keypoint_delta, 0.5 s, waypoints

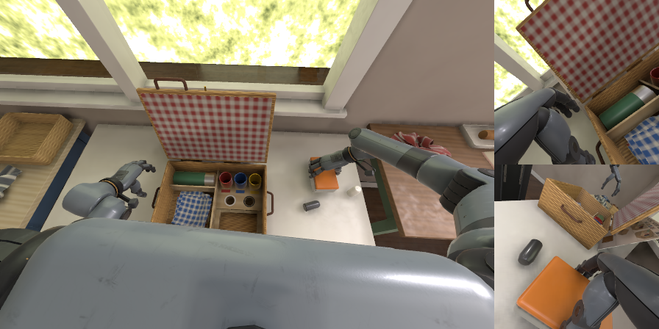R 345 758 342, 3 100 0, -100 3 -1, 96, tips 17 -16 121, 29 102 125, 6 98 124, -17 98 121. L -364 620 247, 1 99 10, -5 10 -99, 76, tips 17 -1 123, 28 -92 125, 6 -93 124, -17 -93 121. Base. Head 6 63. Camera 1600, 0 89 46, 100 0 0

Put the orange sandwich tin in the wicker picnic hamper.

R489446492488500501511499501t501528506i500490503m500493500r500496501 L500500500499501495500500504t500500500i500500500m500500500r500499500 B500500500
